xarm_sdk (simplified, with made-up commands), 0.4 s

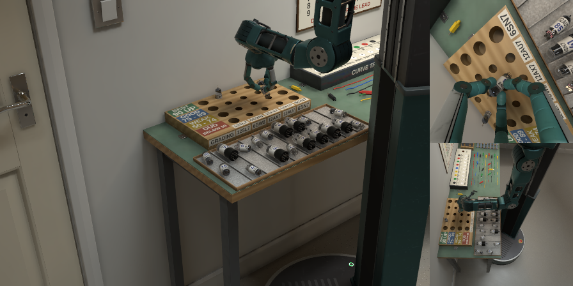R 204 -316 95, -9 -22 -97, 52 82 -24, 17, tips 0 -19 152, 12 7 150, -16 9 152. Base. Camera 450 1356 859, -4 -87 -49, -100 8 -4
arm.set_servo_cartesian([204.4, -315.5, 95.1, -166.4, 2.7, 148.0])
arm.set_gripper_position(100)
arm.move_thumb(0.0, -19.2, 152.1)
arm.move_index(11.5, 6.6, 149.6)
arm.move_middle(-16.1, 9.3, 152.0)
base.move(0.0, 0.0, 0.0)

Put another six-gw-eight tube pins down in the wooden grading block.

arm.set_servo_cartesian([300.4, -331.8, 94.6, -159.8, 28.0, 156.2])
arm.set_gripper_position(14)
arm.move_thumb(0.0, -13.5, 150.1)
arm.move_index(10.7, 6.2, 149.2)
arm.move_middle(-10.1, 4.3, 149.0)
